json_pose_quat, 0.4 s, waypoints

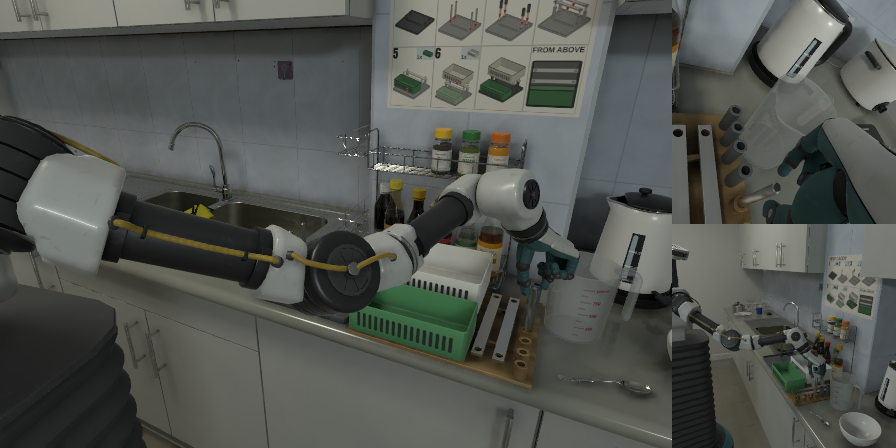R 504 -710 980, 2 -2 -100, 64 -77 3, 15, tips 15 26 125, 15 68 126, 7 44 74, -10 40 66, -21 39 60. Base. Camera -233 -574 1376, 88 29 -38, 31 -95 -1
{"arm": {"position": [0.504, -0.710, 0.980], "rotation": [0.014, 0.940, 0.340, 0.007], "gripper": 0.015, "thumb": [0.015, 0.026, 0.125], "index": [0.015, 0.068, 0.126], "middle": [0.007, 0.044, 0.074], "ring": [-0.010, 0.040, 0.066], "little": [-0.021, 0.039, 0.060]}, "base": [0.000, 0.000, 0.000]}

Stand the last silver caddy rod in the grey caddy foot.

{"arm": {"position": [0.504, -0.710, 0.963], "rotation": [0.014, 0.940, 0.341, 0.007], "middle": [0.006, 0.044, 0.074]}}
